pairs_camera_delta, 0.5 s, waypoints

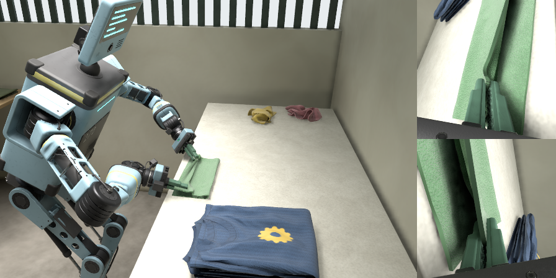R -90 180 1327, 95 28 14, 31 -85 -42, 3. L -59 76 1540, 52 68 -52, -55 73 41, 5. Base. Camera 1540, 0 -91 -41

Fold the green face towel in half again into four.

R: position x=+0 y=-4 z=-3 rotation rx=+0.3 ry=-0.2 rz=+0.5 grip=+17 | L: position x=+1 y=-4 z=+0 rotation rx=+0.4 ry=-0.3 rz=-0.3 grip=+17 | base forward=+0 left=+0 turn_left=+0.0
